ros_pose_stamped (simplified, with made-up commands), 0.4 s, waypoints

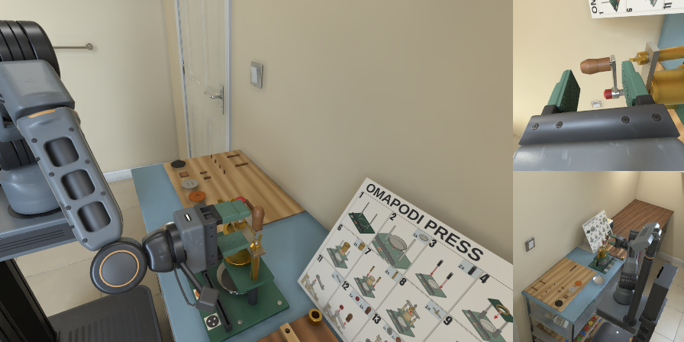R 409 -438 243, 100 0 0, 0 0 -100, 60. Base. Camera 251 -761 557, 44 75 -49, 88 -48 5
pose: {position: {x: 0.4094, y: -0.4380, z: 0.2432}, orientation: {x: -0.500, y: 0.500, z: -0.499, w: 0.501}}
gripper: {position: 0.0598}
base: {forward: 0.0000, left: 0.0000, turn_left: 0.000}

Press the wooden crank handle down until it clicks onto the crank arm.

pose: {position: {x: 0.4243, y: -0.4373, z: 0.2441}, orientation: {x: -0.501, y: 0.499, z: -0.499, w: 0.501}}
base: {forward: -0.0008, left: 0.0000, turn_left: 0.000}
